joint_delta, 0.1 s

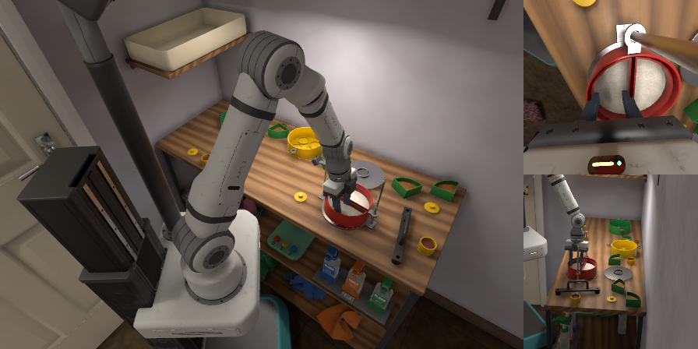R joints -38 28 123 -25 30 -77, 437 231 58, 15 -15 -98, 69 72 0, 41. Torso joints 433. Base. Camera 236 -379 810, -5 72 -70, 100 0 -7

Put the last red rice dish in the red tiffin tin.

R500504500497496503503 B500500500
